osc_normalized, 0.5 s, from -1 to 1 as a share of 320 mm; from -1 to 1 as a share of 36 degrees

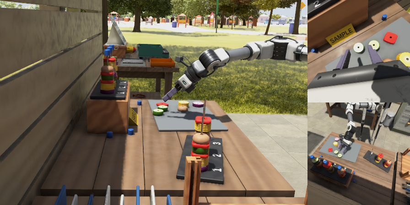R 862 -382 89, 57 -42 -71, -59 -81 0, 53. Base. Camera 1359 780 403, -34 -90 -26, -94 34 3

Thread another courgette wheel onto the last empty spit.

[-0.023, -0.168, -0.100, 0.002, 0.003, -0.014, 0.04, 0.000, 0.000, 0.000]
